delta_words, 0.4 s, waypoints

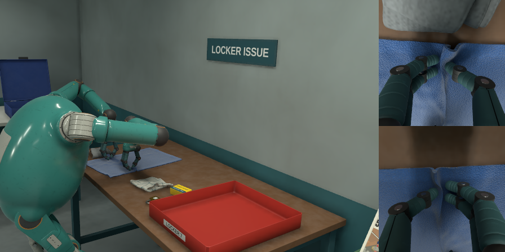R -285 653 1823, -2 100 -1, -75 -2 -67, 10, tips 0 -14 145, 12 14 147, -12 12 146. L -431 653 1982, -3 100 -1, 75 3 66, 9, tips 0 14 145, 12 -12 146, -12 -14 147. Base. Camera 1472, 1 23 97, 100 -3 0

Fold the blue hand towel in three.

R right 3 down 4 away 3 tipaway 0 close 10t500505500i500493500m500495501 L right 3 down 3 away 3 tipaway 0 close 9t500494500i500505500m500507500 B500500500
